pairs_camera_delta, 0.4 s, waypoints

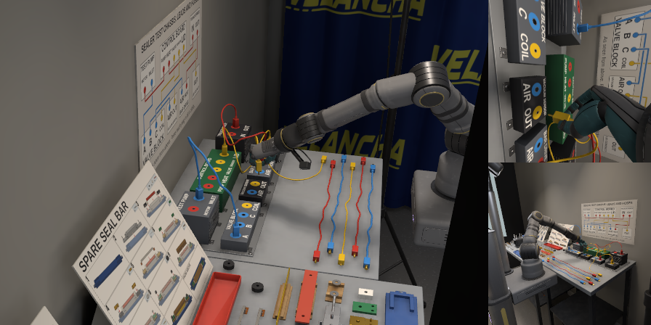R 40 3 1946, -13 40 91, -99 3 -15, 3, tips 13 28 104, 13 49 105, 5 38 52. Base. Camera 969, 3 -90 -44

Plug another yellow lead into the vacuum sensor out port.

position x=-7 y=+18 z=+16 rotation rx=+4.5 ry=-0.7 rz=-0.1 grip=-3 thumb thumb_x=+2 thumb_y=+8 thumb_z=-2 index index_x=+1 index_y=-9 index_z=-3 middle middle_x=+0 middle_y=+0 middle_z=+0 | base forward=+0 left=+0 turn_left=+0.0
